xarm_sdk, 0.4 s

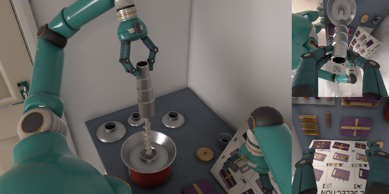R 493 -120 246, 0 0 -100, 0 100 0, 126, tips 0 -75 146, 12 74 147, -12 74 147. L 370 229 484, 1 -42 -91, 100 3 0, 29, tips 0 23 144, 12 -24 146, -12 -23 146. Base. Camera 48 -389 924, 37 70 -62, 86 -50 -5
right.set_servo_cartesian([492.6, -119.6, 246.1, -180.0, 0.1, -180.0])
right.set_gripper_position(850)
right.move_thumb(0.0, -74.9, 145.6)
right.move_index(11.5, 73.6, 146.7)
right.move_middle(-11.5, 73.6, 146.7)
left.set_servo_cartesian([370.4, 229.5, 483.9, 180.0, 25.1, 91.5])
left.set_gripper_position(196)
left.move_thumb(0.0, 22.8, 144.0)
left.move_index(11.5, -23.9, 145.8)
left.move_middle(-11.5, -22.8, 145.5)
base.move(0.0, 0.0, 0.0)

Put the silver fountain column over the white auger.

left.set_servo_cartesian([371.1, 227.9, 458.1, 181.0, 23.5, 91.9])
left.set_gripper_position(99)
left.move_thumb(0.0, 0.3, 135.1)
left.move_index(11.5, -4.2, 139.0)
left.move_middle(-11.5, -5.1, 139.6)
base.move(-0.1, 0.1, 0.0)
